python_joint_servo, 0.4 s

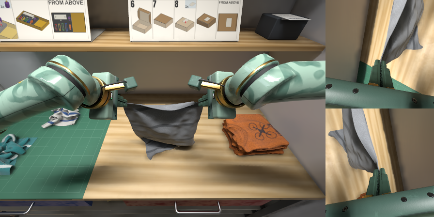R joints 114 46 -101 132 83 -85 25, 486 -126 1085, 64 17 -75, 76 -1 65, 2. L joints 78 42 -61 132 89 -115 21, 484 127 1082, 64 -18 -75, -76 1 -65, 2. Torso joints 326. Base. Head 0 43. Camera 153 0 1368, 73 0 -68, 0 -100 0
right.servo_j([1.994, 0.798, -1.760, 2.301, 1.453, -1.475, 0.436])
right.gripper.move(0.002)
left.servo_j([1.363, 0.733, -1.070, 2.307, 1.550, -2.005, 0.373])
left.gripper.move(0.002)
torso.move(0.326)
base.move(0.000, 0.000, 0.000)
head.move(0.001, 0.750)

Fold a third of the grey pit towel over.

right.servo_j([2.002, 0.769, -1.709, 2.135, 1.401, -1.416, 0.288])
right.gripper.move(0.003)
left.servo_j([1.398, 0.672, -1.010, 2.139, 1.441, -1.928, 0.185])
left.gripper.move(0.003)
head.move(0.002, 0.751)
